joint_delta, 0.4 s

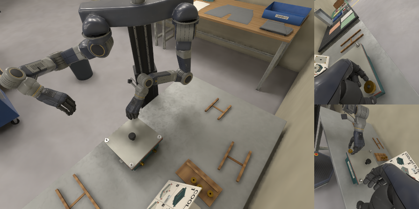R joints 107 70 -69 95 110 -109 -80, 266 -436 322, 0 -1 -100, 26 97 -1, 40, tips 15 19 124, 21 74 126, 4 74 125, -13 75 122, -28 76 109. L joints -19 2 -49 107 -8 -72 15, 240 -135 126, 0 0 -100, -60 80 0, 23, tips 15 -20 125, 15 -73 126, 6 -44 74, -10 -40 66, -21 -39 60. Torso joints 752. Base. Camera 855 -88 916, -64 10 -76, 22 97 -5

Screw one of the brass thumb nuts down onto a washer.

R500500500500500500500501t500500500i500499500m500500500r500500500l500500500 L501495501497497507498501t500500500i500500500m500500500r500500499l500500500 B500500500
